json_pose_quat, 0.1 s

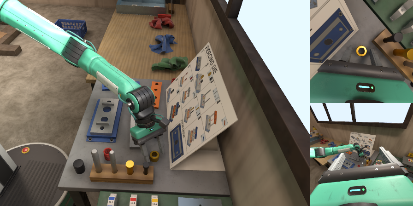R 451 -312 411, 77 62 -15, 63 -77 11, 110. L 773 -93 25, 30 -35 -89, -75 -66 0, 54. Camera 785 -515 671, -4 72 -69, 99 11 5
{"right": {"position": [0.451, -0.312, 0.411], "rotation": [0.181, -0.700, -0.291, -0.626], "gripper": 0.110}, "left": {"position": [0.773, -0.093, 0.025], "rotation": [0.098, 0.885, -0.402, 0.214], "gripper": 0.054}}

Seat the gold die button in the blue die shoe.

{"right": {"rotation": [0.181, -0.700, -0.291, -0.627]}, "left": {"rotation": [0.100, 0.882, -0.406, 0.217]}}
